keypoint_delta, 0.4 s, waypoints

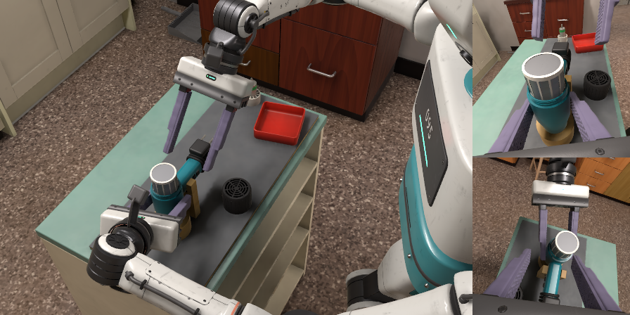R -108 739 657, -35 80 -49, -89 -14 43, 70. L -155 836 630, 20 53 82, 97 1 -23, 59. Base. Camera 1721, -2 75 66, 100 3 0

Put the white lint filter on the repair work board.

R481499499468463464488487500 L500500499491500502510500498 B500500500
